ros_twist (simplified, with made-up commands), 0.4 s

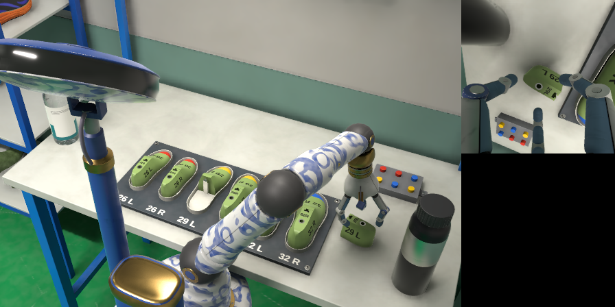R 384 -314 97, -1 -21 -98, 27 94 -20, 78, tips 0 -47 146, 41 24 146, -41 23 147. Base. Camera -656 -405 1156, 69 32 -65, 42 -91 1

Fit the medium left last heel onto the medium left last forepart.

twist: {linear: {x: 0.003, y: -0.017, z: -0.013}, angular: {x: -0.02, y: 0.02, z: 0.06}}
gripper: {position: 0.079}
thumb: {thumb_x: 0.000, thumb_y: 0.000, thumb_z: 0.000}
index: {index_x: 0.000, index_y: 0.000, index_z: 0.000}
middle: {middle_x: 0.000, middle_y: 0.000, middle_z: 0.000}
cmd_vel: {linear: {x: 0.000, y: 0.000}, angular: {z: 0.000}}
